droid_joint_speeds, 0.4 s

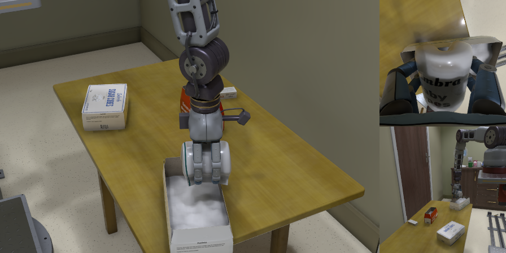R joints 52 74 93 1 12 61, 550 -428 674, 1 0 -100, -41 -91 0, 57, tips 18 -38 147, 18 36 147, -18 35 147, -18 -35 147. Torso joints 526. Camera 153 -1203 1307, 36 77 -52, 90 -43 -2

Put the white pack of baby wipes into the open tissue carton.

[0.11, -0.01, 0.05, -0.03, -0.04, -0.23, 0.67, 0.000, 0.000, 0.000, 0.000, 0.000, 0.000, 0.000, 0.000, 0.000, 0.000, 0.000, 0.000, 0.000]
